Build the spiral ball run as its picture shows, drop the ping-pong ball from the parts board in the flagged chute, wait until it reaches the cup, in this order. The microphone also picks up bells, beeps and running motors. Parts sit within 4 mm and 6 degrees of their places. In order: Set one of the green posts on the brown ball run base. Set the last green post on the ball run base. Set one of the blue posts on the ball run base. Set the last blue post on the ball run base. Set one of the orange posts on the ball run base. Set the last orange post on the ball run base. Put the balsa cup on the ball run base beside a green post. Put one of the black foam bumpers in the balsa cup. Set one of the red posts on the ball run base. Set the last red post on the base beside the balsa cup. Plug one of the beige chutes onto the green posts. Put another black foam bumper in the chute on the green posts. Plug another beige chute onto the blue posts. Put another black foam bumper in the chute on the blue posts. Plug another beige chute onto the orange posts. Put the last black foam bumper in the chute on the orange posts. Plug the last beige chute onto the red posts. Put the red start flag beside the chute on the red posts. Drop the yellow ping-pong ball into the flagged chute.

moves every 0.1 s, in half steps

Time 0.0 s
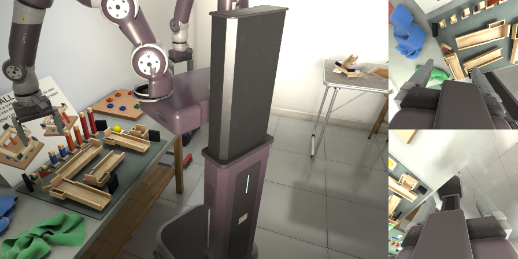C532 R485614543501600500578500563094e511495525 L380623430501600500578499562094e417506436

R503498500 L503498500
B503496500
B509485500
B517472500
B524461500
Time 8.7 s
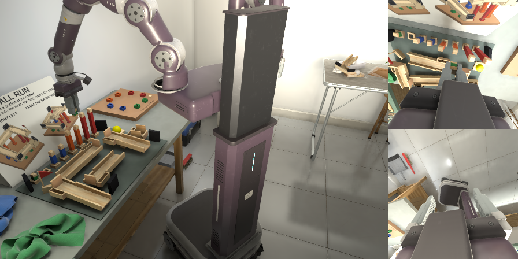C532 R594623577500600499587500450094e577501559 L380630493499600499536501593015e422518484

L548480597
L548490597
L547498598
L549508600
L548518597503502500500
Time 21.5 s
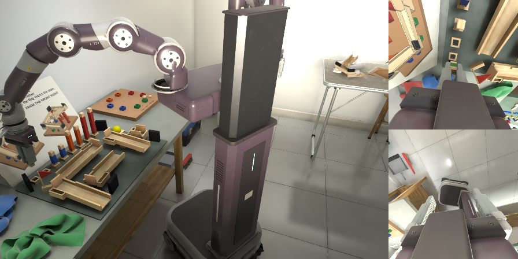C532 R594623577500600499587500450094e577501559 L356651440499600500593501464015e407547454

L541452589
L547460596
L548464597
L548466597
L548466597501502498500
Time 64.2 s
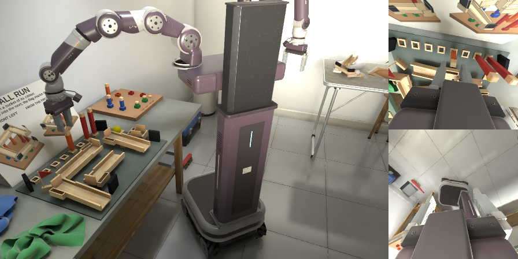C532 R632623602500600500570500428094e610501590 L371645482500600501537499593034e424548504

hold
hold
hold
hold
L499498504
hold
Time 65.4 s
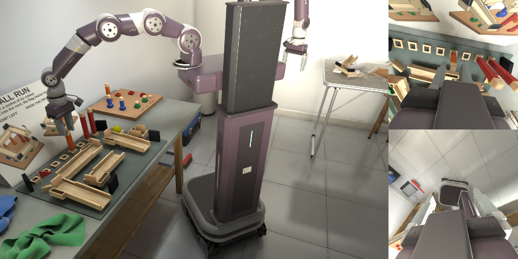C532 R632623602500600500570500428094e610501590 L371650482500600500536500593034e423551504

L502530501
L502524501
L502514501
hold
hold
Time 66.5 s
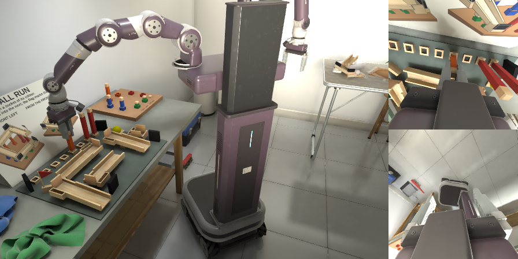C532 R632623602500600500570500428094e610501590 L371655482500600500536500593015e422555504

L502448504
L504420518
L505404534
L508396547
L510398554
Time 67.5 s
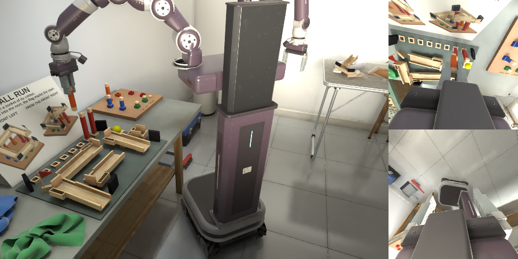C532 R632623602500600500570500428094e610501590 L374614506500600500536500593015e432521520

L513494611
L514504614
L514504614503502500500
L514504614
L514506614
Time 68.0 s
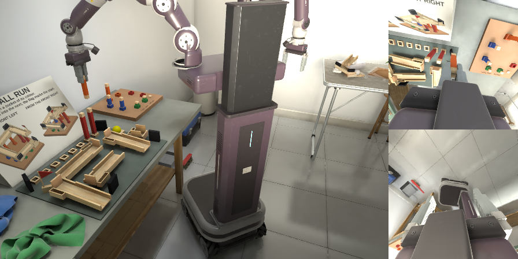C532 R632623603500600500570500428094e610501590 L377615535500600500537500593015e435517535

L514504614
L514504614
L514504614
L514506614
L514504614
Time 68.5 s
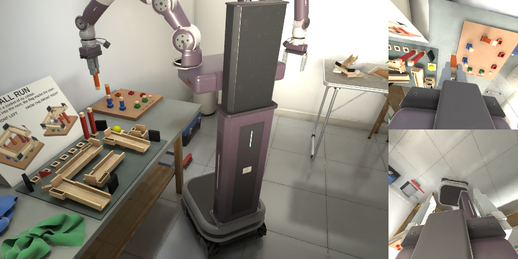C532 R632623603500600500570500428094e610501590 L381616564500600500537500593015e436518550

L514504614
L512504613
L512506613
L512512613502502501500
L513522608
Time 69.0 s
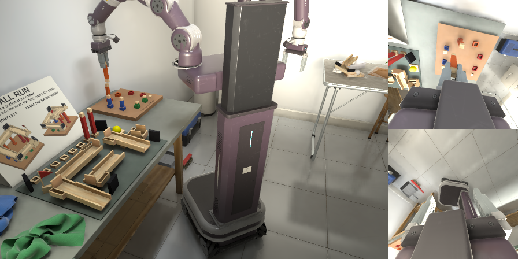C532 R632623603500600499570500428094e610501590 L385618594501600499537500593015e436524565

L511548594
L510572579
L508588567
L505590561
L504576545
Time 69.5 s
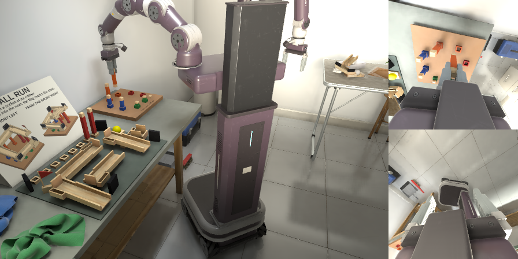C532 R632623603500600499570500428094e610501590 L387636614501600499538501593015e434541579

L503556530
L502530514
hold
hold
hold
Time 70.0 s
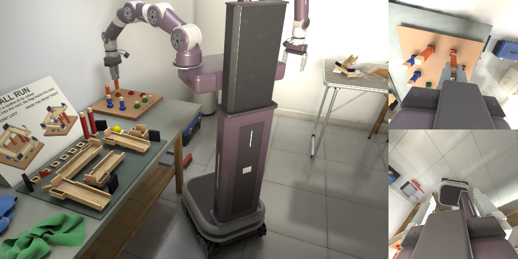C532 R632623603500600499570500428094e610501590 L388644618500600500538500593015e433548582

hold
hold
hold
L501498496
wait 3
L501500498
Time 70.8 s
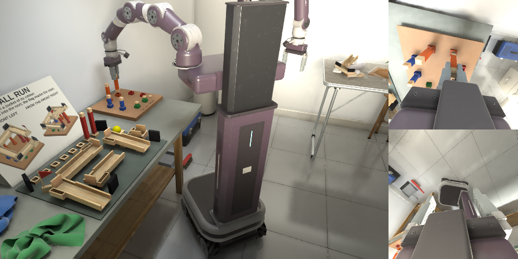C532 R632623603500600499570500428094e610501590 L388644618500600500538500593015e433548581

L500502497
L498506499
L498508499
L501510498
L501510498
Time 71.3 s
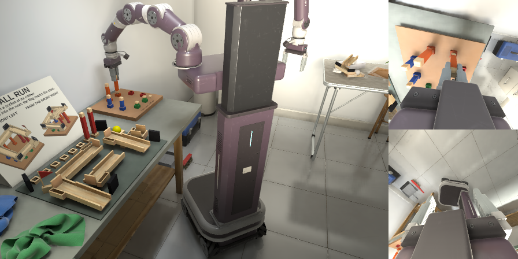C532 R632623603500600499570500428094e610501590 L387646618500600500538500593015e433550582

L501510498
L501510498
L501510498
L501508498
L500510497
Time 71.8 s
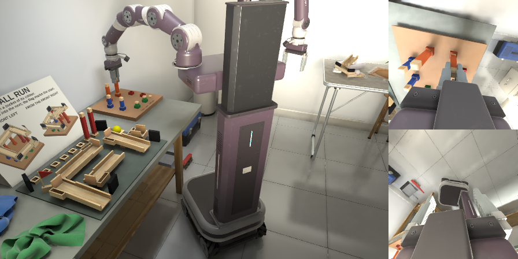C532 R632623603500600499570500428094e610501590 L387649618500600500538500593015e432552582

L501508498
L501504498
hold
hold
L501500498500500500515
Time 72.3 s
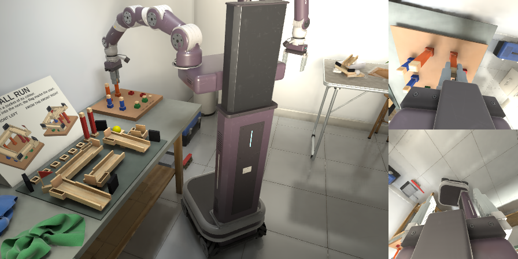C532 R632623603500600499570500428094e610501590 L387650618500600500538500593015e432553582

hold
L500500500
hold
L501490498
L501470498
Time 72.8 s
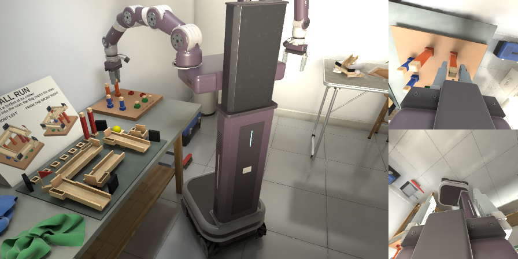C532 R632623603500600499570500428094e610501590 L387650618500600500538500593030e432553582

L502448494
L510436480
L519440460500498500500
L531470434
L542500412500496497500
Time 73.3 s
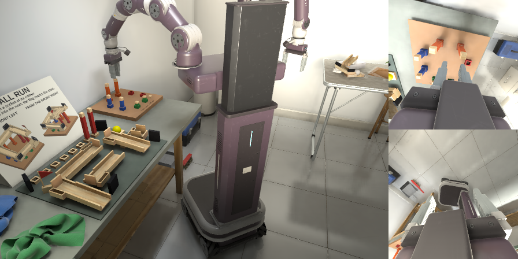C532 R632623603500600499570500428094e610501590 L392638608499600500537500593030e435537577

L547516401500496497500
L548516399500496500538
L548516399500496500500
L547516401498496499500
L547516401
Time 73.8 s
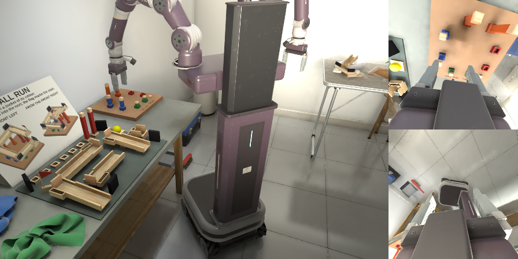C532 R632623603500600499570500428094e610501590 L404643582499600501533499594068e438527564

L547516401498496499500
L547516401
L547518401498496499500
L546516402498496499500
L544516401498496499500
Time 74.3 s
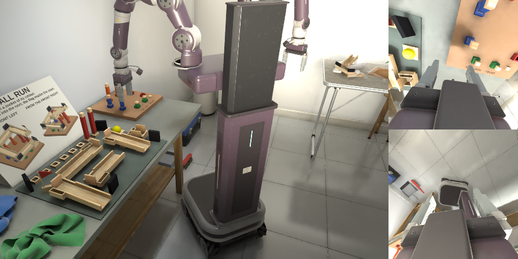C532 R632623603500600499570500428094e610501590 L416647556500600501530499595068e439524551

L546516400498496499500
L547518401498496499500
L546516402
L547516401498496499500
L546516400497496500500
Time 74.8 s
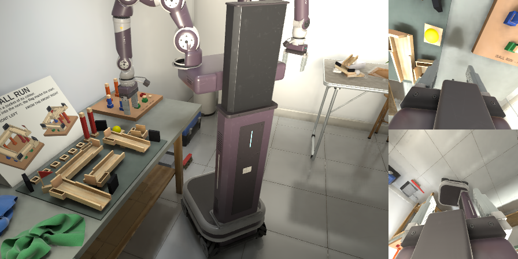C532 R632623603500600500570500428094e610501590 L427651530500600500527499596068e439524533

Re498500499 L546518400499496502500e497510412
Re497500498 L546516402500496500500e495512405
L539514409e516512410
L530514425498496499500e522514432
L521512451e516512457
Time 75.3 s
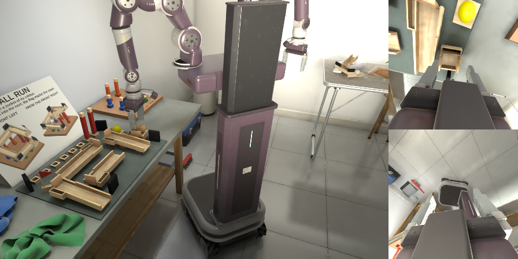C532 R632623602500600500570500428094e610501589 L438656508500600501524499597068e440527510

L510506475e509506481
Le504502498
hold
hold
hold
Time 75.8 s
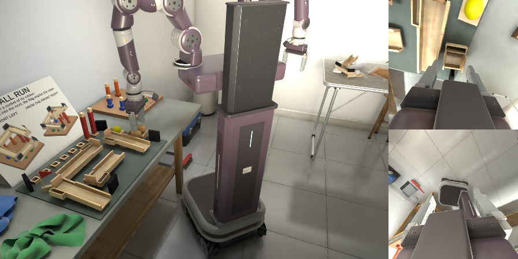C532 R632623603500600500570500428094e610501589 L438656506500600501524499597068e441528508

hold
hold
L499500502
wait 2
L500512503
L499524504500498500500
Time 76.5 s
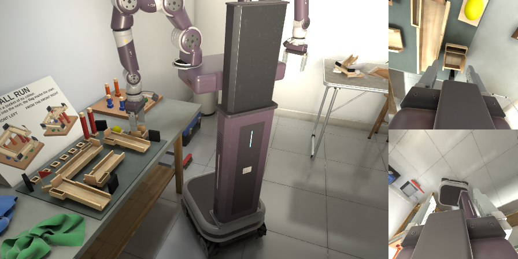C532 R632623603500600500570500428094e610501589 L438657507500600501524499597068e441529508

L500528503
L500526503500500500460
L500516500499500502460
L500504500499500502460
L500502500500500500490
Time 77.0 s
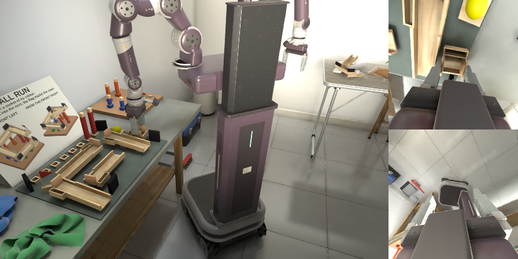C532 R632623603500600500570500428094e610501589 L438662507500600500523500597055e439534507

L500498500498500499490
L500480500498500499490
L499456504
L501432516500506500500
Re498500499 L500422530500514500500e519426536
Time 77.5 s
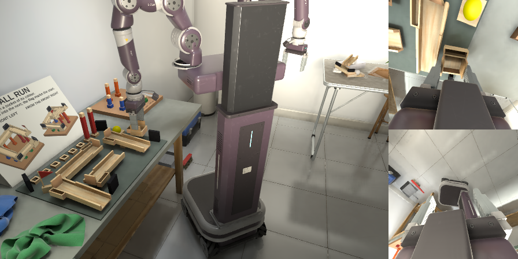C532 R632623602500600500570500428094e610501589 L438654508500600499525501597055e442526510

L500446562501528498500e500446554
L497476592501542498500
L497494606501550498500
L497494606502550501500
L498494608503552500500
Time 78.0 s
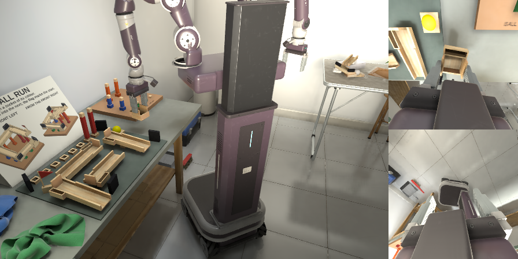C532 R632623603500600500570500428094e610501589 L438646530500600499557501582055e440519531

L500496606503550500500
L498496605503550500500
L498496605503550500500
L498494605502552501500
L496496604502550501500
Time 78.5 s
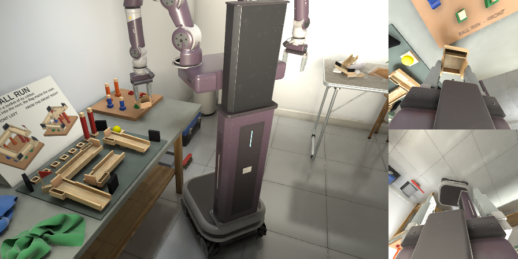C532 R632623603500600500570500428094e610501589 L437645558500600500587500549055e445518554

L498498602500550500500
L499498603500550500500
L500496606502552501500
L498496608503552500500
L498496608501550498500
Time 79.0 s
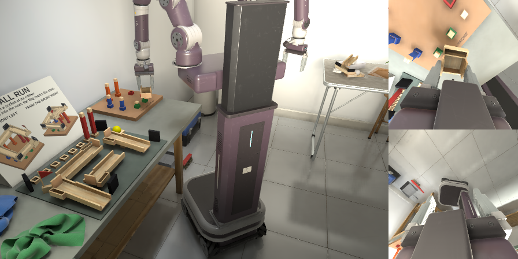C532 R632623603500600499570500428094e610501589 L436644585500600499600500505055e450519572

L498498608501550498500
L498512602502548501500
L497528592502544501500
L498536570503532500500
L498534543503520500500
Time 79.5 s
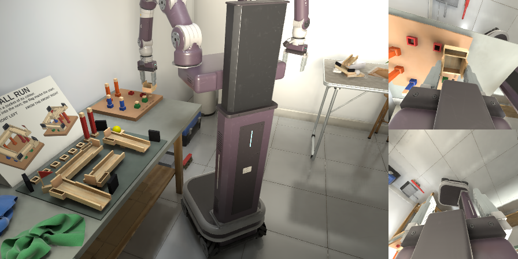C532 R632623603500600499570500428094e610501589 L436649609500600499594499467055e454527586

L499520519502510501500
L501506506
hold
hold
hold
hold
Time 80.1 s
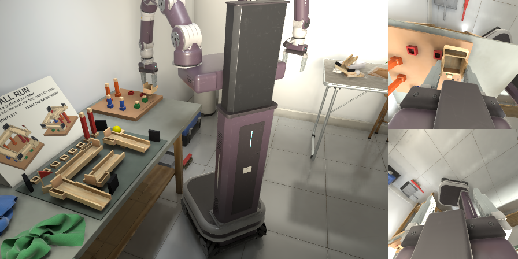C532 R632623603500600499570500428094e610501589 L436652612500600500593500463055e454530588

L498500499501500498500
L498504499502500497500
L498506499502500497500
L498508499
L498510499
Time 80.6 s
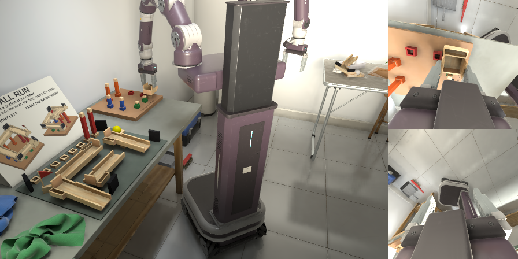C532 R632623603500600499570500428094e610501589 L436653612502600501593499463055e452531588

L500510497
L500510497
L498510499
L500510500
L498510499
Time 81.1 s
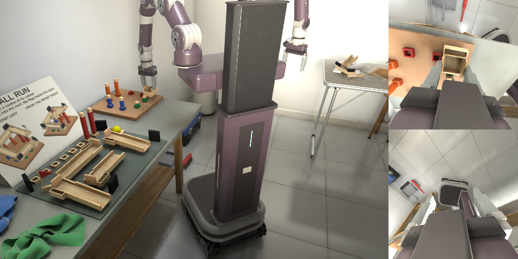C532 R632623603500600499570500428094e610501589 L436656612502600501593499463055e451534589

L498512499
L500510497
L500506497
hold
hold
L498500499
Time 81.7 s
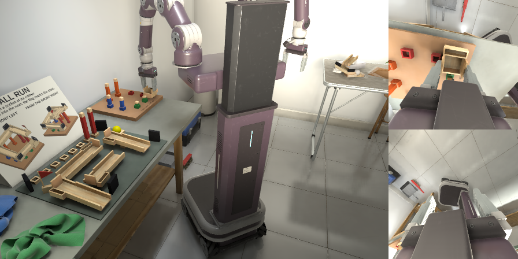C532 R632623603500600499570500428094e610501589 L436658612502600501593499463055e451535589

hold
hold
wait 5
L498502499500500500515
L500498500
L501478498
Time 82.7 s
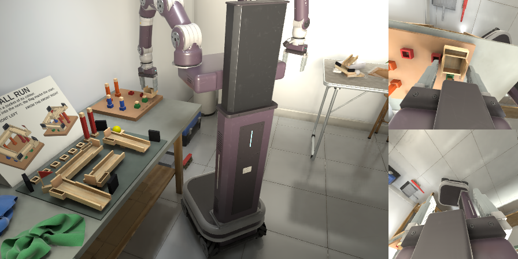C532 R632623603500600499570500428094e610501589 L436658612502600501593498463070e451536589

L501456491502498501500
L508456459499484502500
L514468423499468502500
L518488400499456502500
L520502391499452502500
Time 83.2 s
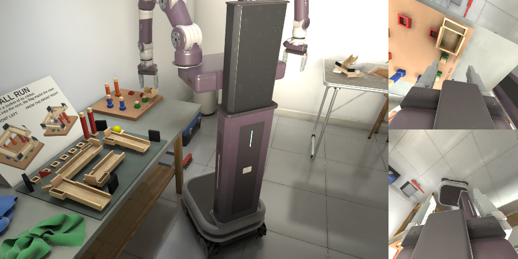C532 R632623603500600499570500428094e610501589 L439650596500600501599500486070e452525581

L522510388498452499500
Re502500501 L521510389498452499466e484498444
L521510386498450499500
L522510388498450499500
L522510388500452500500
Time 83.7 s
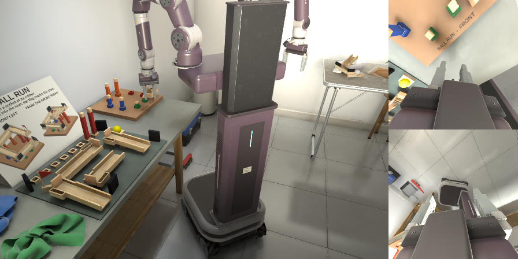C532 R632623603500600499570500428094e610501589 L444652567500600500595500530036e447524567

L522510388500452500500
L522510388498452499500
L522510388498450499500
L522510388497450500500
L522508388497450500500
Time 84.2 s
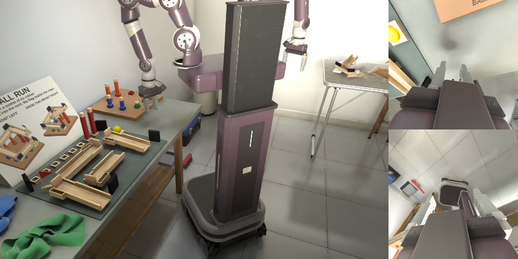C532 R632623603500600499570500428094e610501589 L449655538500600501573499568036e438528541

L522508388496452499500
L522510388496452499500
L521510389496452499500
L520508394496452499500
L516508413497460500500
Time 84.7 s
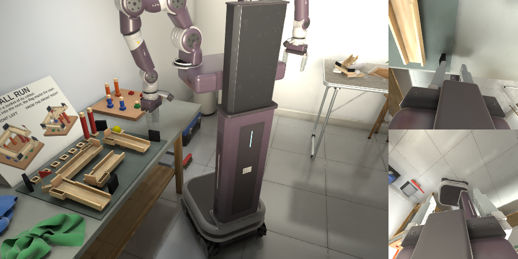C532 R632623602500600500570500428094e610501589 L455657510500600501538499592036e445530506

L511510437498472499500
L505506466497486498500
hold
hold
hold
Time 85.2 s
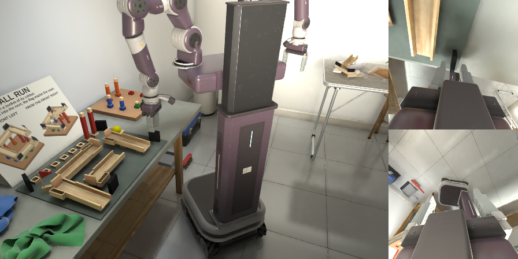C532 R632623603500600500570500428094e610501589 L456658504500600500530500596036e449531498

L500500500
hold
hold
L499516502500496500500
L498532503500494500500
L499540502
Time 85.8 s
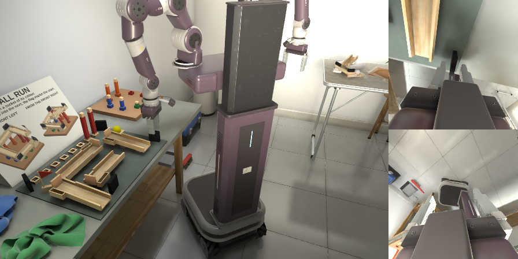C532 R632623603500600500570500428094e610501589 L456662504500600500528500596036e448535497

L499536502500498500500
L499522502
hold
hold
L502498501499500502464
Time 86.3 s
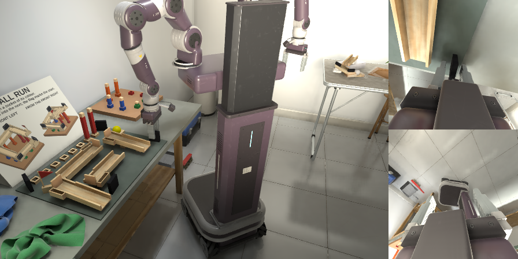C532 R632623602500600500570500428094e610501589 L456667504500600500527500596036e446540496

hold
L500500500500500500500
hold
L499496502
L499476502
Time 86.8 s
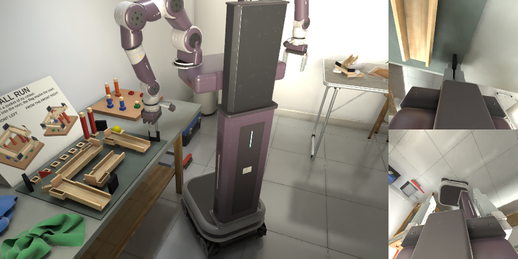C532 R632623602500600500570500428094e610501589 L456667504500600500527500596007e446540496

L500456507
L493446534
L483450564500502500500
L477464590
L475478603503504500500
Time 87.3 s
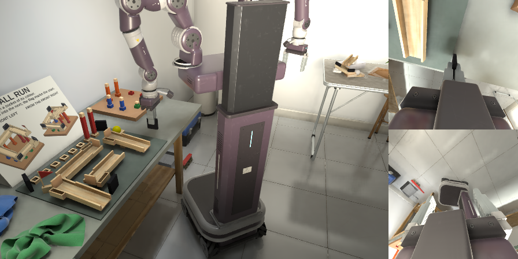C532 R632623602500600500570500428094e610501589 L453655515500600499527501596007e443528511

L476484608
L477484610504504501500
L481484608
L481482608504504501500
L481482608
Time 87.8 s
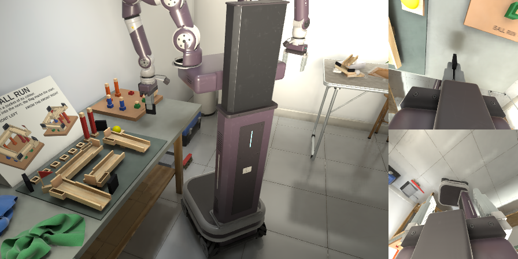C532 R632623603500600500570500428094e610501589 L447651543500600499530501595007e441523545

L481484605503504500500
L482484606
L484482607503504500500
L484482607
L485484605503502500500e534492552
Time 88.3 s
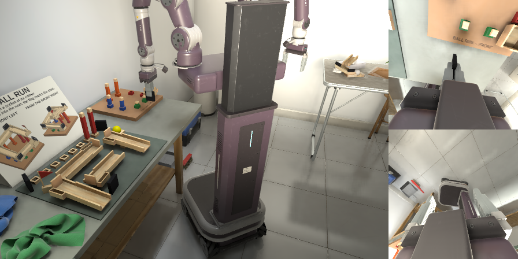C532 R632623603500600500570500428094e610501589 L443647570500600500533500594007e449519566

L487482607500504500500e539496545
Re500502500 L487480609e538500543
L492482610
L493486611503502500500
L493494611503504500500
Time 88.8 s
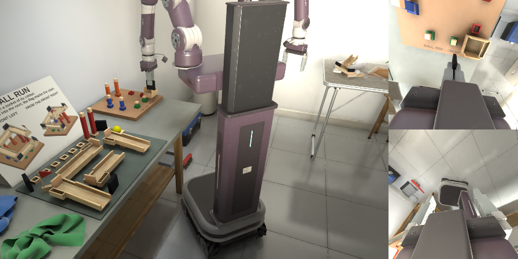C532 R632623603500600499570500428094e609501589 L441643598500600499535501594007e457520578

L493502609503504500500
L497504596
L497506579503502500500
L498514550
L499524522
